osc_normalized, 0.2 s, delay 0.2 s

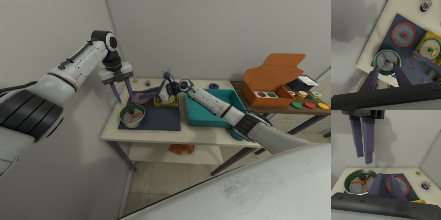R 655 -67 125, 52 75 -41, 82 -57 0, 30. L 611 32 164, 0 0 -100, 27 -96 0, 50. Camera 144 -25 553, 62 -21 -75, -32 -95 0

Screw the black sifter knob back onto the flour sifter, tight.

[-0.002, -0.005, 0.005, 0.000, 0.000, 0.000, 0.53, 0.009, 0.003, 0.003, 0.000, 0.000, 0.000, 0.22]
